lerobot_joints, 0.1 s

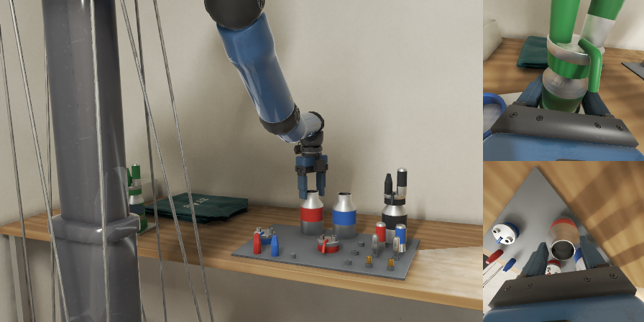R joints -8 42 46 0 -88 125, 658 -133 976, 0 0 -100, 89 -45 0, 62. L joints 59 1 66 82 -69 71, 454 438 918, 94 -24 -26, -25 -97 0, 71. Torso joints 830. Base. Camera -775 -730 1338, 85 51 -16, 51 -86 -3
{"right_j1.pos": -8.1, "right_j2.pos": 41.7, "right_j3.pos": 46.3, "right_j4.pos": 0.0, "right_j5.pos": -88.1, "right_j6.pos": 124.8, "right_grip.pos": 66, "left_j1.pos": 59.1, "left_j2.pos": 0.9, "left_j3.pos": 66.4, "left_j4.pos": 81.9, "left_j5.pos": -69.3, "left_j6.pos": 71.2, "left_grip.pos": 75, "t1.pos": 830.5, "forward.pos": 0.0, "left.pos": 0.0, "turn_left.pos": 0.0}

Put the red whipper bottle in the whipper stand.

{"right_j1.pos": -8.2, "right_j2.pos": 41.7, "right_j3.pos": 46.2, "right_j4.pos": 0.0, "right_j5.pos": -88.0, "right_j6.pos": 124.8, "right_grip.pos": 32, "left_j1.pos": 59.0, "left_j2.pos": 0.9, "left_j3.pos": 66.3, "left_j4.pos": 82.0, "left_j5.pos": -69.2, "left_j6.pos": 71.0, "left_grip.pos": 100, "t1.pos": 830.4, "forward.pos": 0.0, "left.pos": 0.0, "turn_left.pos": 0.0}
